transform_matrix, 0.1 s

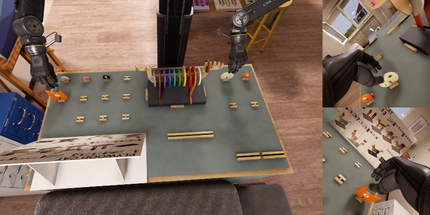R 537 -491 137, 12 3 -99, 97 21 12, 14, tips 13 26 104, 20 53 106, 5 53 105, -8 34 55, -18 33 50. L 398 247 87, 18 2 -98, -98 -9 -19, 16, tips 13 -25 105, 20 -53 106, 5 -53 106, -8 -34 55, -19 -34 49. Base. Camera 931 -64 710, -46 0 -89, -3 100 1
right matrix: -0.212 0.970 0.115 0.537 0.977 0.210 0.032 -0.491 0.007 0.119 -0.993 0.137; gripper: 0.014; thumb: 0.013 0.026 0.104; index: 0.020 0.053 0.106; middle: 0.005 0.053 0.105; ring: -0.008 0.034 0.055; little: -0.018 0.033 0.050
left matrix: 0.090 -0.979 0.185 0.398 -0.996 -0.088 0.019 0.247 -0.002 -0.186 -0.983 0.087; gripper: 0.016; thumb: 0.013 -0.025 0.105; index: 0.020 -0.053 0.106; middle: 0.005 -0.053 0.106; ring: -0.008 -0.034 0.055; little: -0.019 -0.034 0.049
base: 0.000 0.000 0.000

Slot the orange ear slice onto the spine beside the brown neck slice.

right matrix: -0.114 0.986 0.119 0.540 0.994 0.112 0.017 -0.515 0.004 0.120 -0.993 0.101; thumb: 0.012 0.026 0.104; index: 0.020 0.053 0.105; little: -0.018 0.032 0.049
left matrix: 0.091 -0.979 0.185 0.398 -0.996 -0.089 0.018 0.247 -0.001 -0.185 -0.983 0.087; thumb: 0.013 -0.026 0.105; little: -0.018 -0.034 0.049
